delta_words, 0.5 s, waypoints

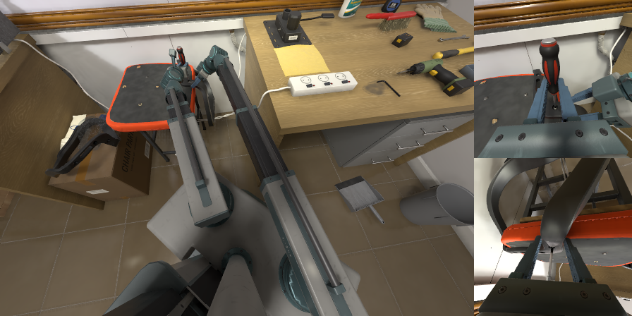R -233 619 786, -63 74 21, -27 4 -96, 47. L -268 520 791, -2 33 95, 100 0 2, 20. Camera 1211, 0 89 45, 100 0 0

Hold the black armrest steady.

R right 1 away 1 cw 1 close 9 L right 1 away 2 ccw 12 close 20
